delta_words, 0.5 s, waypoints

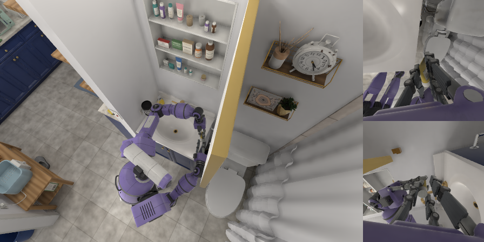R 95 1424 474, 17 5 98, -43 90 2, 23. L 94 1419 541, 15 93 -34, 98 -19 -8, 18. Camera 2448, -5 90 43, 100 6 0

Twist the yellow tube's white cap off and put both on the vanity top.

R right 1 up 5 tipnear 3 ccw 1 tipright 20 close 11 L up 1 tipaway 0 close 6
